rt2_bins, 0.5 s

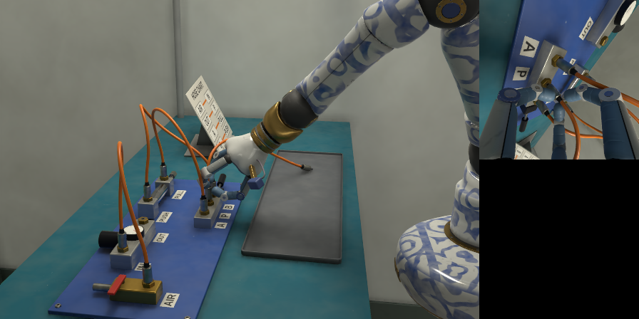R 608 -9 70, 72 -4 -69, 69 -5 72, 16, tips 0 -16 133, 14 9 133, -14 8 133. Base. Camera 385 995 497, 15 -93 -34, -99 -15 0

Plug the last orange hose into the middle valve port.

0 129 127 129 128 128 129 246 128 126 128 124 126 128 128 127 128 128 128 128
